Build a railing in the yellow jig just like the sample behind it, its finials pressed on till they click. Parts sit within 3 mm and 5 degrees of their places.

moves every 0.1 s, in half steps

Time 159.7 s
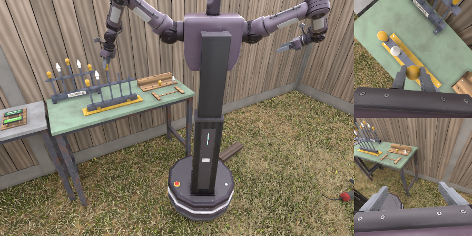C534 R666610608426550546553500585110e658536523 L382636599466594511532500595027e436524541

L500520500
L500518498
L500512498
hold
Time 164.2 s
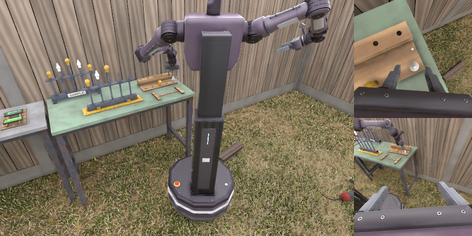C534 R667610609426550546553500585110e658536523 L491688690500593537600500500052e445616603

L507500517
hold
hold
hold
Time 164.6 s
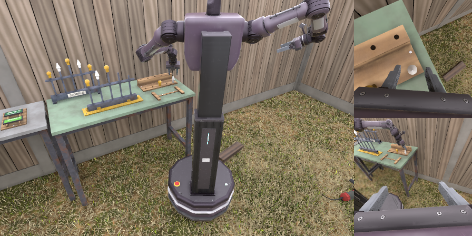C534 R667610608426549546553500585110e658536523 L492689692500593538600500498052e447616604

L498516500
L498534500
L498548498
L498552498500500498500
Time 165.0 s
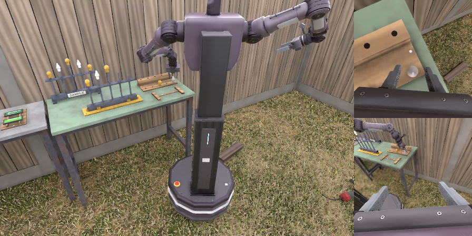C534 R667610608426549546553500585110e658536523 L492697693500593538600500499052e448617604

L499546496
L496532497
L498516498
L500504498
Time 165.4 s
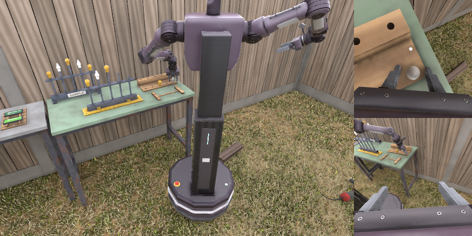C534 R667610608426549546553500585110e658536523 L492703692501593538600500499052e450619604

hold
L498498498500500500460
L498498498500500500460
L498498500500500500460
hold
L498498498500500500462
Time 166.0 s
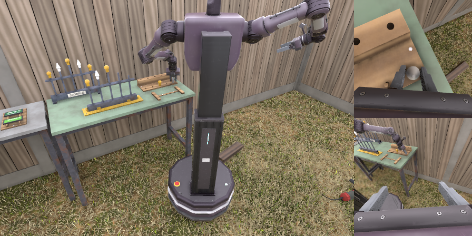C534 R667610608426549546553500585110e658536523 L492703692501593538600500499031e450619604

hold
hold
hold
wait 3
L496476497
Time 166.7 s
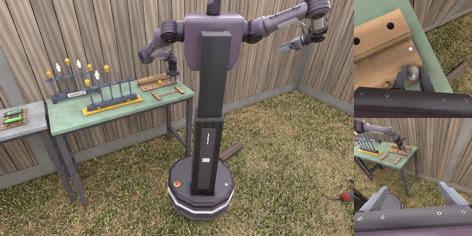C534 R667610608426549546553500585110e658536523 L492703692501593537600500498024e450619604

L491454493500498500500
L470442475500490500500
L447440453500482500500
L430444440500476498500
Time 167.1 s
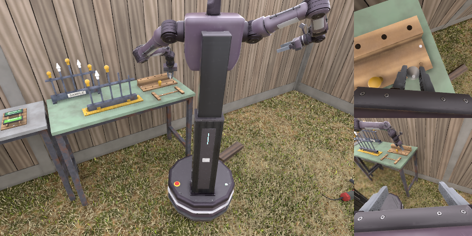C534 R667610608426549546553500585110e658536523 L484690686497593538600500508024e442616599

L423450435500474500500
L423452433498474500500
L423452433498474500500
L423452433498474500500
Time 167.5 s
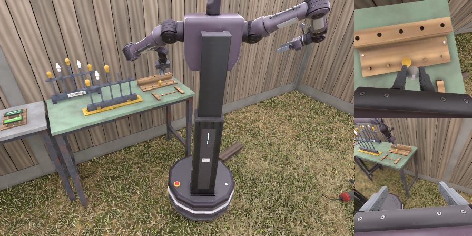C534 R667610608426549546553500585110e658536523 L467679671490593536596500528024e430608588

L423452433500474500500
L421452433500474500500
L421452433498472500500
L423452433498472500500
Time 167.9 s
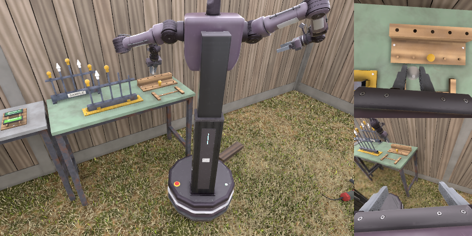C534 R667610608426549546553500585110e658536523 L451668657483593533588499547024e420593576

L424454431498474500500
L424454431500474500500
L426454432500474500500
L424456429500474500500
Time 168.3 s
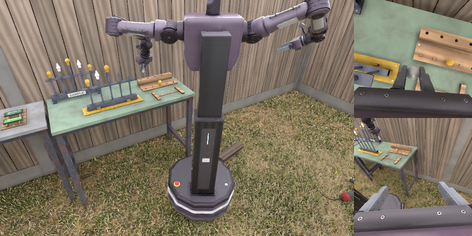C534 R666610608426549546553500585110e658536523 L434658642476593529577500564024e416565565

L424458429500474500500
L424458429500474500500
L424460429500474500500
L422462427498474500500
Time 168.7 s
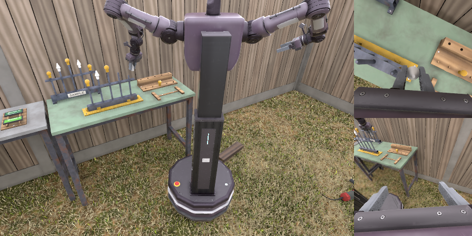C534 R667610608426549546553500585110e658536523 L417649626471593524563500578024e423540554

L423464425498474500500
L422470427500474500500
L428478432500476500500
L444486447500482500500
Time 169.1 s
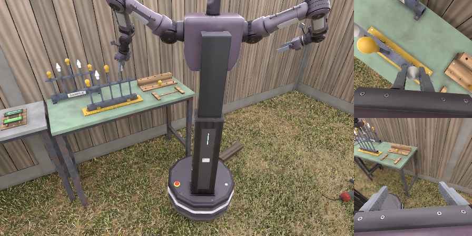C534 R667610608426549546553500585110e658536523 L402644613468593518548500588024e431530544

L461494464500488502500
L481498481
hold
hold
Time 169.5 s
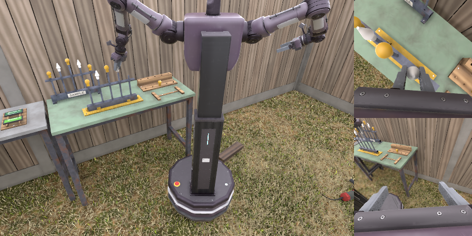C534 R666610608426550546553500585110e658536523 L397643608466593516543500590024e432528542

hold
hold
hold
L500508498
L502516498500500498500
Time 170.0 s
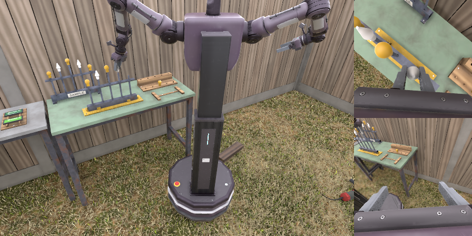C534 R667610608426550546553500585110e658536523 L397644608466593516544500590024e432528543

L500520498
L498520498
L500520498
L500518498
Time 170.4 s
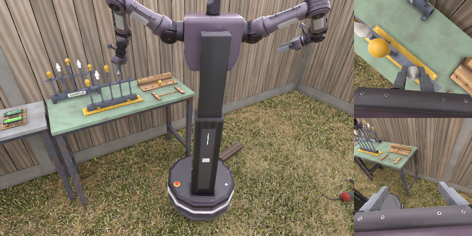C534 R666610608426550546553500585110e658536523 L397648608467593516543500590024e430531544

L500510498
hold
hold
L500502498
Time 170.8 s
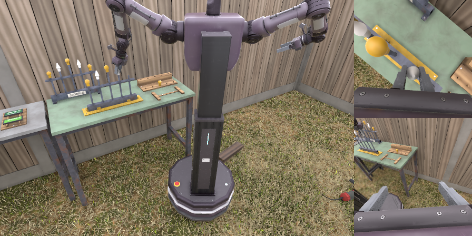C534 R667610608426549546553500585110e658536523 L397650608467593516543500590024e429531545

L500502498500500500527
hold
hold
hold
hold
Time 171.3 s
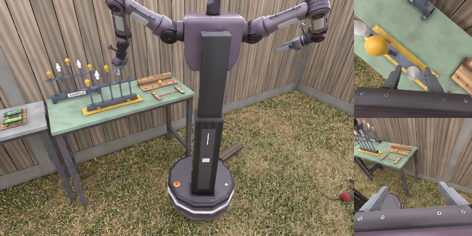C534 R666610608426550546553500585110e658536523 L398650608467593516543500590051e429531545

hold
L500496498
L500476498
L500452500
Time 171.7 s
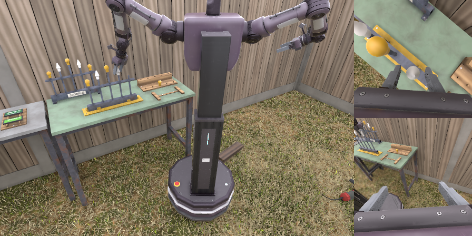C534 R666610608426550546553500585110e658536523 L398648608467593516544500590051e430530544

L500430498
L506422503
L533450523500510500500
L564488546500520500500
